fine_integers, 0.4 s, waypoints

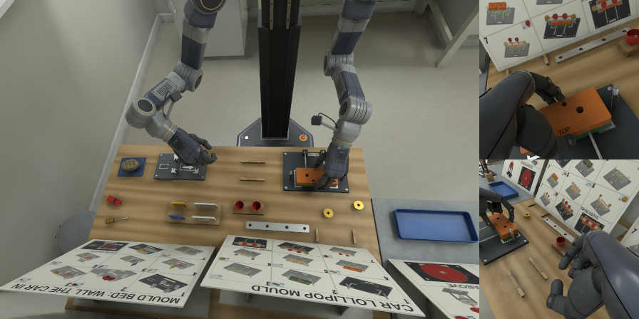R 433 -206 971, -25 52 -82, 85 53 7, 7, tips 18 32 106, 18 63 108, 6 44 74, -10 40 66, -21 39 60. L 459 124 866, 1 -33 -94, -100 -1 -1, 48, tips 15 -16 124, 24 -79 125, 6 -79 125, -10 -43 56, -22 -41 51. Base. Camera 805 -30 1647, -45 -12 -88, -7 99 -10
43312,-20621,97099,-12371,-22883,-4818,673,1753,3152,10622,1773,6298,10764,648,4352,7427,-1024,4009,6591,-2120,3888,5985,45873,12434,86572,20509,-20277,3601,4781,1505,-1592,12422,2359,-7853,12511,596,-7894,12521,-1004,-4325,5591,-2172,-4134,5115,0,0,0

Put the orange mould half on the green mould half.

43327,-20620,97095,-12374,-22887,-4810,1534,1653,2252,10622,1673,7098,10764,567,4366,7421,-1027,4001,6593,-2084,3886,5980,45793,12417,86420,20508,-20277,3596,3309,1708,-3498,12121,2259,-6958,12412,596,-6997,12321,-1034,-4269,5602,-2132,-4134,5117,5,7,1
